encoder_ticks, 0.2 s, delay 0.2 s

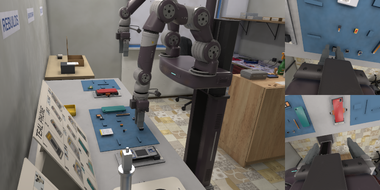R joints 8 0 15 121 0 44 -8, 345 -228 283, 0 0 -100, 0 -100 0, 94. L joints 5 30 40 101 -2 8 -4, 378 218 46, 1 1 -100, 0 -100 -1, 23. Torso joints 754. Base. Camera 690 1092 534, -32 -88 -35, -94 32 6
2137,2048,2215,3428,2047,2549,1960,94,2107,2394,2500,3201,2030,2139,2006,23,754,0,0,2048

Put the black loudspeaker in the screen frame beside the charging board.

2137,2048,2215,3429,2048,2549,1958,94,2090,2391,2506,3208,2056,2129,1998,23,754,0,0,2048
